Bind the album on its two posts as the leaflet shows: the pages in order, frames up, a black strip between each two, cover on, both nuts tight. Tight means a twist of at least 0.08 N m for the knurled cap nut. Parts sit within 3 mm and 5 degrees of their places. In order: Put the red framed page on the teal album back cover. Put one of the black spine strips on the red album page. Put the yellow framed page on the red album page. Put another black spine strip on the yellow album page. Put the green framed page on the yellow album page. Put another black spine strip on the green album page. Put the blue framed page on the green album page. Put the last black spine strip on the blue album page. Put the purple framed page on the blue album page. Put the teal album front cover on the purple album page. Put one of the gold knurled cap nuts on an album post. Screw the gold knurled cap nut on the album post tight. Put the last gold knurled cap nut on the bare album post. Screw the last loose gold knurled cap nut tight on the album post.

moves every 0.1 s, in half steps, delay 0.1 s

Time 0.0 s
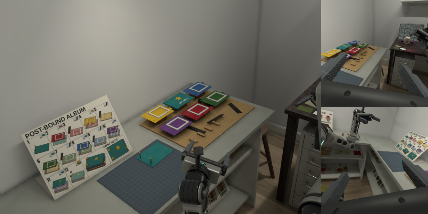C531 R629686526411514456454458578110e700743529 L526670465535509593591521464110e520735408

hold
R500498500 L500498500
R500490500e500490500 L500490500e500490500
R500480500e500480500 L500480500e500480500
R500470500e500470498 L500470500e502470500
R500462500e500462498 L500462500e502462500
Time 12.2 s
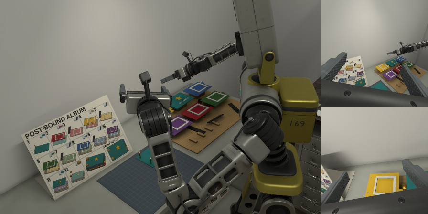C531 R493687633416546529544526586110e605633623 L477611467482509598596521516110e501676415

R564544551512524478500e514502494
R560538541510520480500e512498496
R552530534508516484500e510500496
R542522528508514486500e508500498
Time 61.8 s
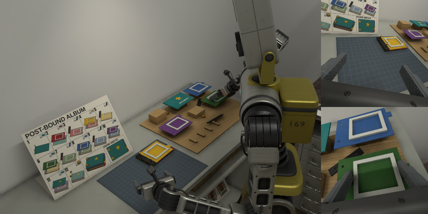C531 R560734667445564553569500572092e623638615 L472715483467537587594500535110e559715431

hold
R500496500
R500482500
R502466500
R500462500
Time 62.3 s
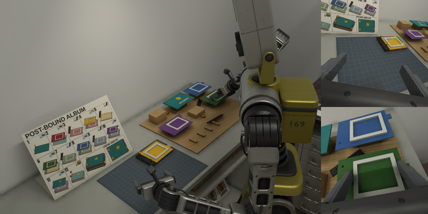C531 R560731667445565553569500572092e623637614 L472715483467537587594500535110e559715431

R500468498
R498482498
hold
hold
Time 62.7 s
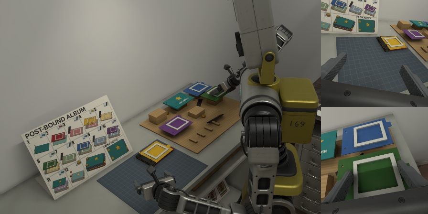C531 R560726666445565553569500572092e625632613 L472715483467537587594500535110e559715431

hold
R488500484
R476500466
R461500444
R449500428500498500500
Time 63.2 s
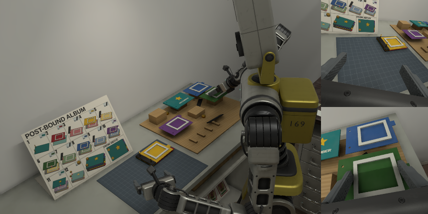C531 R558726663445564553569500572092e623631614 L472715483467537587594500535110e559715431

R443502419e472502516
R441502415
R439500415
R439498415
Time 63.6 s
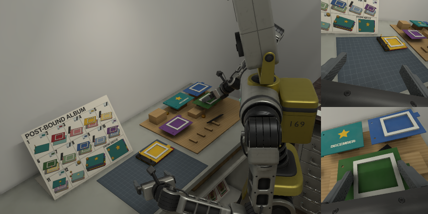C531 R547726648445564553569500572092e616631618 L472715483467537587594500535110e559715431

R439500415500498500500
R439500417
R439500417
R441500415
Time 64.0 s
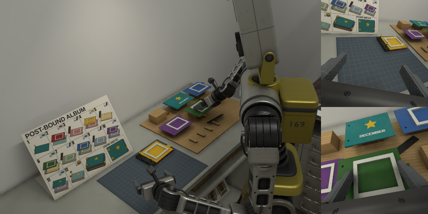C531 R532726627444565552568499573092e606638623 L472715483467537587594500535110e559715431

R441500415500498500500
R439500417
R439500417
R439500415500498502500e400558489
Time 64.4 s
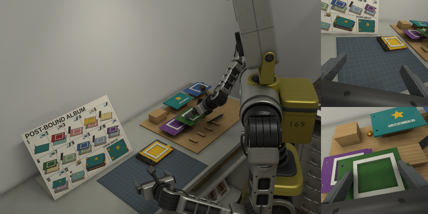C531 R519726609444565552568499574092e589650625 L472715483467537587594500535110e559715431

R439500415e396552481
R439500417
R441500417
R441498415500498500500
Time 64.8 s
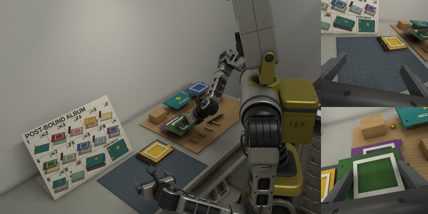C531 R508726592443564552567500574092e567662621 L472715483467537587594500535110e559715431

R441498415
R441500417
R443502421e423526437
R449506428498498500500
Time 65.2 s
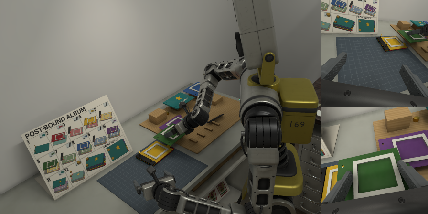C531 R493726572443564551567500575092e547672609 L472715483467537587594500535110e559715431

R468514452
R486520478
R496516494
hold
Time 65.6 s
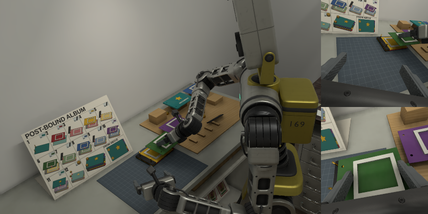C531 R485729561443565551566500575092e538676600 L472715483467537587594500535110e559715431

hold
hold
R482500496
R462500490
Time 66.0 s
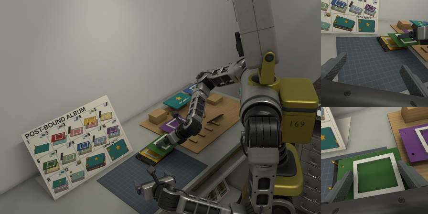C531 R485729561443565550566500575092e538676600 L472715483467537587594500535110e559715431

R448502488
R448502488
R464504492
R482508496
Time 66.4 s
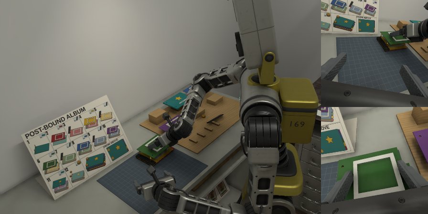C531 R474730558443565550566500575092e534676595 L472715483467537587594500535110e559715431

R494514498
R500518500
R502518500
R500516500
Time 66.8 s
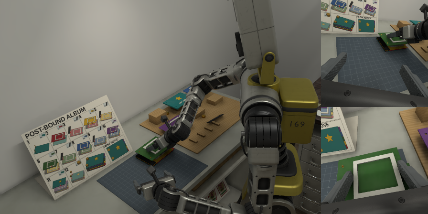C531 R473733558443564550566500575092e533677593 L472715483467537587594500535110e559715431

R500510500
hold
hold
hold
R500508500
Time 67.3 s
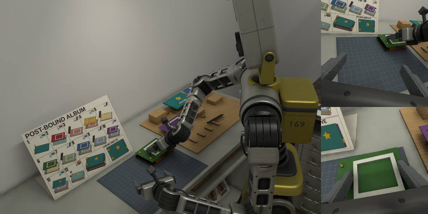C531 R473735558442565550566500575092e534678593 L472715483467537587594500535110e559715431

R500518500
R500520500
R500514500500500500514
R500508500500500500508
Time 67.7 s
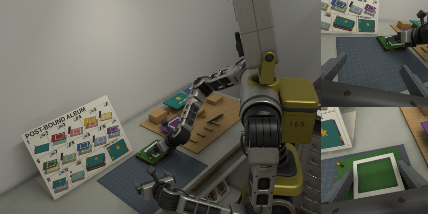C531 R473738558443564550566500575093e534679592 L472715483467537587594500535110e559715431

hold
hold
hold
hold
R500478500
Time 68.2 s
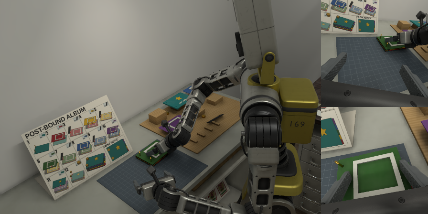C531 R473739558443564550566500575100e534680592 L472715483467537587594500535110e559715431

R502456502500502500500
R514446514500510500500
R530450528500520500491
R544470540502528500500
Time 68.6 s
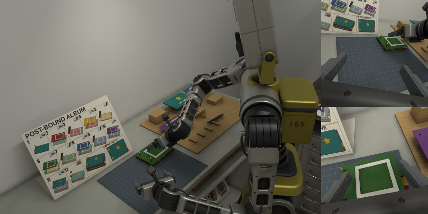C531 R476730560445565553570500572100e534677594 L472715483467537587594500535110e559715431

R554492549502536500500
R561502553502540500500
R563502553502540500489e520504518
R562502549502538500500e500476520
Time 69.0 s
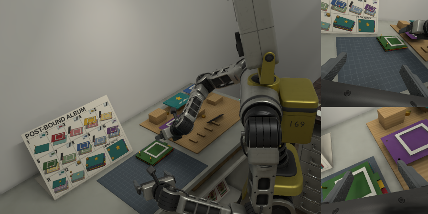C531 R488728571461564566586500551080e538678598 L472715483467537587594500535110e559715431

R562502549502538500500e480444520
R562500551502538500500e478436518
R562500551502540498489e490450518
R562502549502540498500e502464520
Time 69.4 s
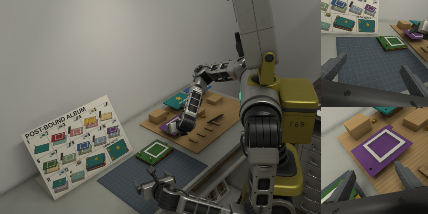C531 R500728580478563575596500528080e536669602 L472715483467537587594500535110e559715431

R562502549502540500500e510472522
R562502547500540500500e520478526
R564502547500538498488e526484526
R564502547502538498500e526478528
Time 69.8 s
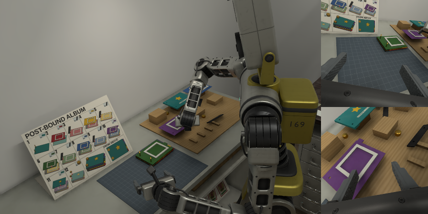C531 R515728592505562578600499495058e539662607 L472715483467537587594500535110e559715431

R562502545502538500500e522474524
R562502545502540500500e526472526
R562502545502540500489
R560500543502538500500
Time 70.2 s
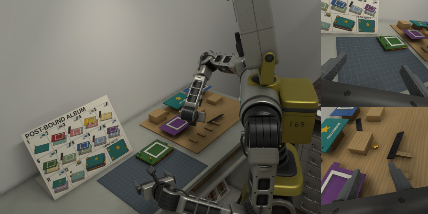C531 R529729602527561574594499466046e544657613 L472715483467537587594500535110e559715431

R562502543500538498488
R562502543500538500500
R562502543502538500500
R560504541502538500500
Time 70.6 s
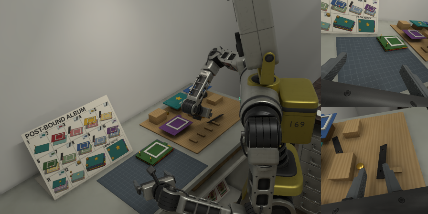C531 R543729612547561564580500440034e556655620 L472715483467537587594500535110e559715431

R556510539502536500500
R538520528502524500500
R518526512500512500500
R506518504
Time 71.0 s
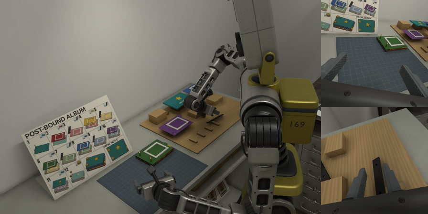C531 R553732619560560552565501424034e566654623 L472715483467537587594500535110e559715431

hold
hold
hold
R498516500
R498532500
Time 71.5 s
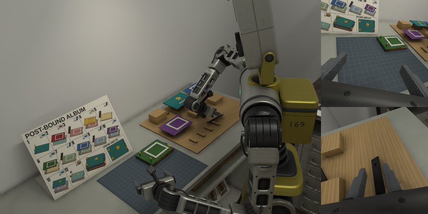C531 R553734619561560552564500424034e566655623 L472715483467537587594500535110e559715431

R500536500500500498500
R500528500
R496518502
R492510508
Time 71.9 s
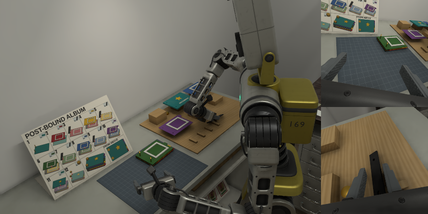C531 R553740619562560552564500424034e563658621 L472715483467537587594500535110e559715431

R490504512
R490500512
R492500506
Re496494500
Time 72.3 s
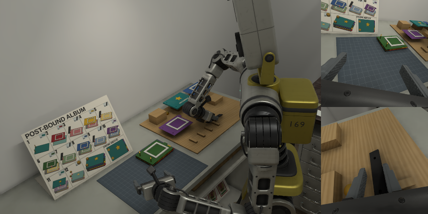C531 R552742621561560552564500424034e562659621 L472715483467537587594500535110e559715431

R504500496
R506500494
R506500496
hold
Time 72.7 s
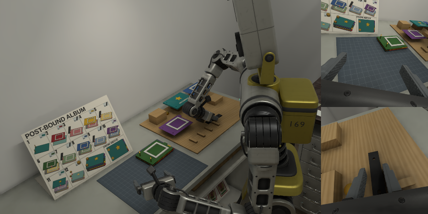C531 R552742621561560552564500424034e561658621 L472715483467537587594500535110e559715431

hold
hold
R500500500500502500476
hold
hold
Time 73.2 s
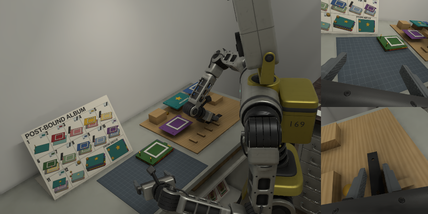C531 R552742621562560551564500423033e561658621 L472715483467537587594500535110e559715431

hold
R500490498
R500476498
R500466500
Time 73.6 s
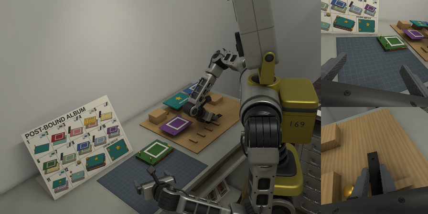C531 R552741620562560551564500423023e562658621 L472715483467537587594500535110e559715431

R500466502
R500476500
R500490500
hold
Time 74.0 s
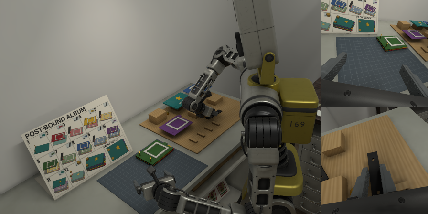C531 R552734620562560551564500423023e565655622 L472715483467537587594500535110e559715431

hold
hold
R484498488500490500500
R468496474500480500500
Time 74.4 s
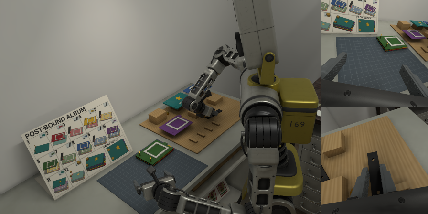C531 R552734620561560552564500423023e565655622 L472715483467537587594500535110e559715431

R452492462500472500500
R442492457500468500500
R438492453500464500500e442506475
R438492451500464500500e440504471
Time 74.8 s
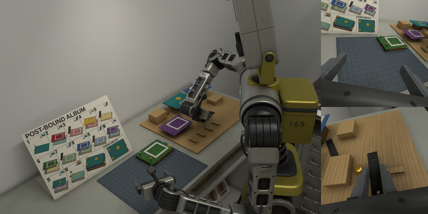C531 R541733612549560564580500440023e556657619 L472715483467537587594500535110e559715431

R438490451500464500500
R438492451500464500500e440498465
R438492449500464500500e436490459
R436492449500466500500e442494457
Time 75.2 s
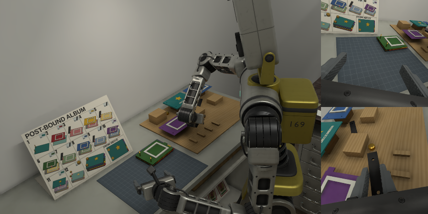C531 R527731601529560575593500464023e543658612 L472715483467537587594500535110e559715431

R436494449500466500500e450496458
R436494449500464500500
R433492447498464502500
R433492445498464502500
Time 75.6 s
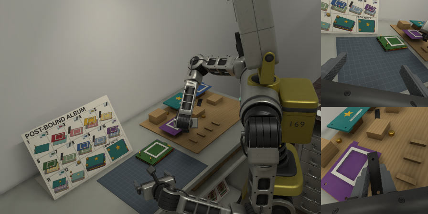C531 R512729589508560580599499490023e531657602 L472715483467537587594500535110e559715431

R433494445500464500500
R433496445500464500500
R433496443500464500500
R433494443500464500500
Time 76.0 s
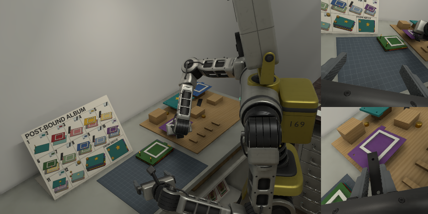C531 R498728577487560579599500517023e523656593 L472715483467537587594500535110e559715431

R433496443500464500500e472486454
R433496441500464500500
R431496439498464502500
R431496439498464502500
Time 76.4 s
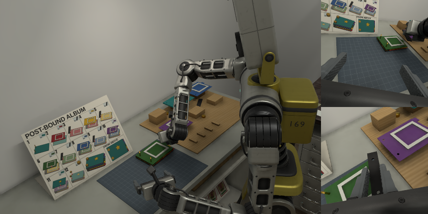C531 R483727564466560573590499543023e517653583 L472715483467537587594500535110e559715431

R433498439500464500500e488500470
R433498439500464500500e488502466
R435502439500464500500e488494466
R439506443498468500500
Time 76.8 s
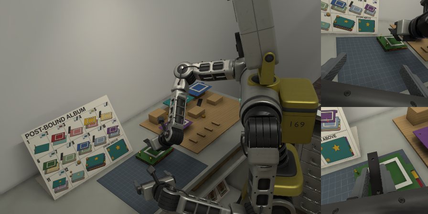C531 R468726551448560561576500565023e514653575 L472715483467537587594500535110e559715431

R462516462498480500500
R484524484500490500500
R498518498
R500506500
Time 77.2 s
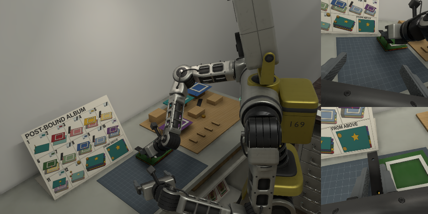C531 R461730544440560553566499575023e512654570 L472715483467537587594500535110e559715431

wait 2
R500506500500500502500
R502510500
R502514500502500502500
R500516500
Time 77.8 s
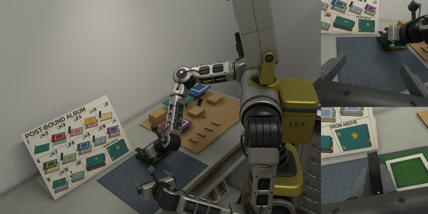C531 R461731544440559553566500575023e512655569 L472715483467537587594500535110e559715431

R500518500
R500514500
R500508500
hold
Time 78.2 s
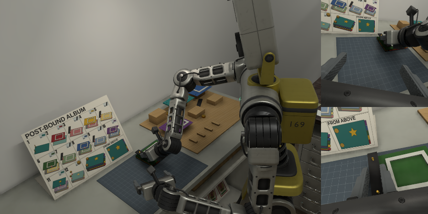C531 R461735544439559554566500575023e513658568 L472715483467537587594500535110e559715431

hold
hold
R500508500
R500516500
R500518500
